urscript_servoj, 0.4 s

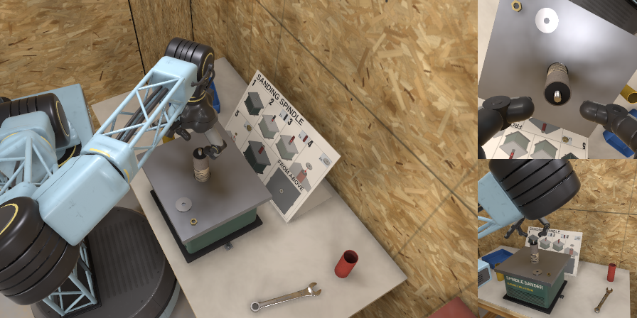R joints 93 66 110 136 -59 86 -73, 422 -142 351, -1 -1 -100, -50 87 0, 50, tips 0 -38 159, 30 123 158, 0 35 161, -30 125 157. Torso joints 505. Camera 266 -768 1183, 23 53 -81, 93 -37 2
servoj([1.6156, 1.1492, 1.9204, 2.3780, -1.0356, 1.4996, -1.2735])
rq_move(172)
set_thumb([0.000, -0.038, 0.159])
set_index([0.030, 0.123, 0.158])
set_middle([0.000, 0.035, 0.161])
set_ring([-0.030, 0.125, 0.157])
set_torso([0.505])

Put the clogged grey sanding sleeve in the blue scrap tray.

servoj([1.5822, 1.1618, 1.7947, 2.4223, -1.1355, 1.4078, -1.1261])
set_index([0.030, 0.124, 0.157])
set_torso([0.506])
